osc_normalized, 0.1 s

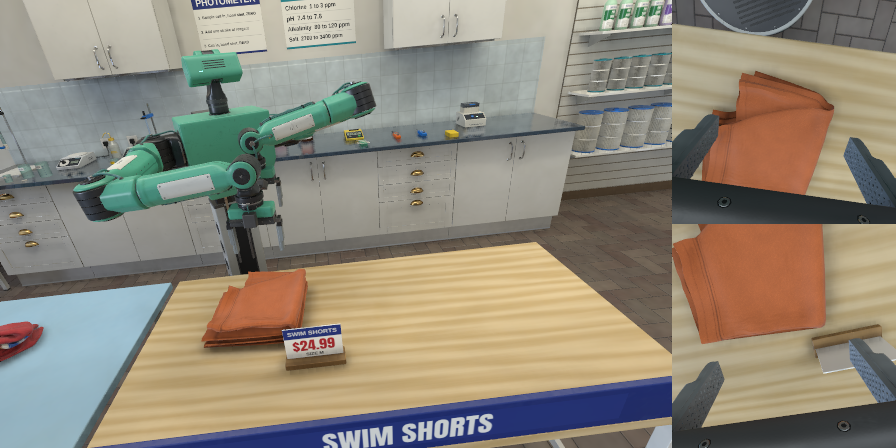R 630 -88 292, 0 -1 -100, 47 88 -1, 110. L 388 6 310, 0 0 -100, 47 88 0, 110. Base. Camera 1460 -276 741, -80 41 -44, 49 87 -8

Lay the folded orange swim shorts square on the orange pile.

done
